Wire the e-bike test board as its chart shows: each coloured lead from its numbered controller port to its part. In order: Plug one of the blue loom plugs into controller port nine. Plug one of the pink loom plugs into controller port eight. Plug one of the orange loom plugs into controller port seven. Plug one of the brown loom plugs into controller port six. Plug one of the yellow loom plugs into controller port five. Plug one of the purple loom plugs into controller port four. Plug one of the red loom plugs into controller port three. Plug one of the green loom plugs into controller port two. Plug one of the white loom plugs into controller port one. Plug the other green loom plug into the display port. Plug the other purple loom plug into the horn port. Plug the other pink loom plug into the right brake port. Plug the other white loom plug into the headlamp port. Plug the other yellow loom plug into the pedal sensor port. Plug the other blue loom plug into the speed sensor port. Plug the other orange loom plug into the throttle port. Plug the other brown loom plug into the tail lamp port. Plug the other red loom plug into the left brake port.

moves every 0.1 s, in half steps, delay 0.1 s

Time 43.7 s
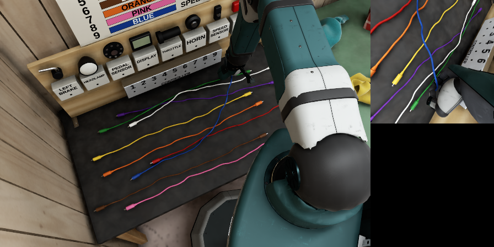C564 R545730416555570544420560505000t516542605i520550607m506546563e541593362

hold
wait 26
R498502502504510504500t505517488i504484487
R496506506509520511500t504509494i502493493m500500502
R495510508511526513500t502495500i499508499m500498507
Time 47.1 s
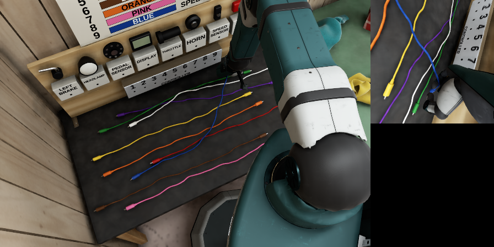C564 R543733418556574538417547531008t518531607i518564607m506544572e541596363

R493510507513528519500i500502500m500500502
R495508508513528519500
R495510508512528521500
R493510507512526521500
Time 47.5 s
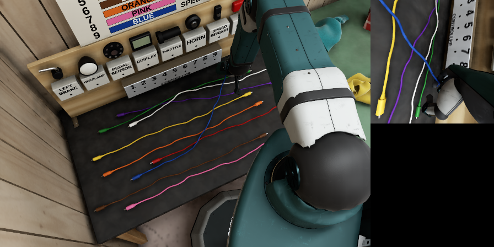C564 R542735420553578533420532551012t517528607i517567608m506543575e541599363

R493510507512526521500
R495510508512524521500
R495510508512524521500
R495510508512522521500i500499500
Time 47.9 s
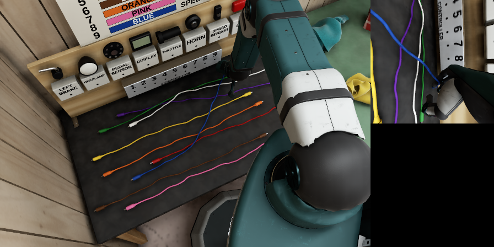C564 R541738421547583531428515568012t517528607i517567608m506544575e542603363

R497508508511520519500
R498506504507514515500
R498502502503508508500
R498502500502504504500
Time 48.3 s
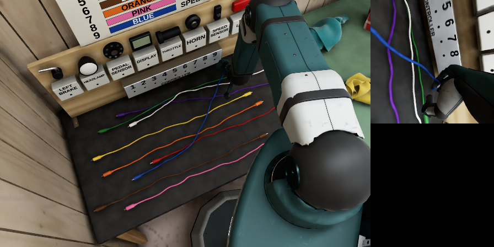C564 R540739422540586531436502577012t517528607i518566608m506544575e542606362

R500502500502502502500
R500502500502502502500i499499500
R500500500
hold
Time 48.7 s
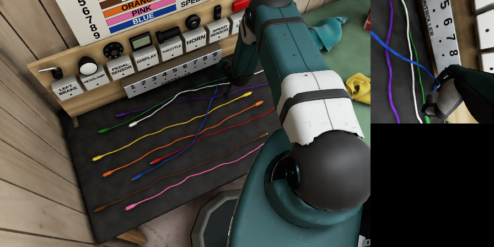C564 R540739423539587531437500578012t517528607i517566608m506544575e542607362

hold
hold
hold
hold
